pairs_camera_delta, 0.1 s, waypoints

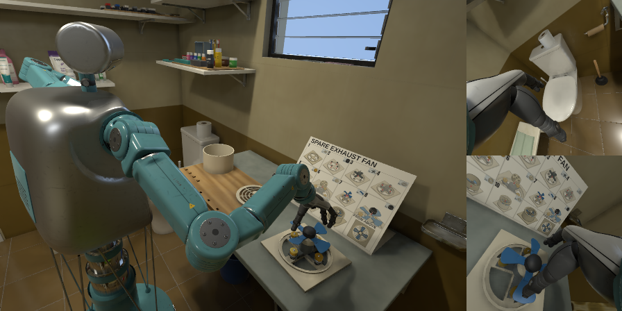R 244 217 745, -4 90 43, 97 -7 24, 96, tips 15 -12 123, 21 101 126, 4 106 125. L -559 -111 1297, -4 91 42, -28 40 -87, 96, tips 15 12 123, 21 -106 124, 4 -106 125. Base. Camera 627, 4 -91 -42

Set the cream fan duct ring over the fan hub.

R: position x=-4 y=-3 z=+5 rotation rx=-0.2 ry=+0.2 rz=+0.0 grip=-5 thumb thumb_x=+0 thumb_y=+9 thumb_z=+2 index index_x=+0 index_y=-2 index_z=+0 middle middle_x=+0 middle_y=-6 middle_z=+1 | L: position x=+0 y=+1 z=+0 rotation rx=-0.1 ry=+0.3 rz=+0.2 | base forward=+0 left=+0 turn_left=+0.0
